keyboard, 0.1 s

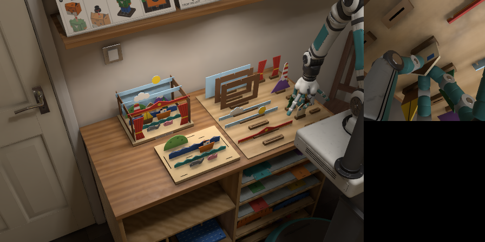R 531 1124 1383, 0 100 0, -44 0 90, 12, tips 0 -14 146, 113 -36 129, 8 11 147, -9 11 147, -112 -36 130. Base. Camera 1213, -2 66 75, 100 3 0

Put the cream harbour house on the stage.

> f2 x9 thumb 0 2 0 middle -1 -1 0 ring 0 -1 0
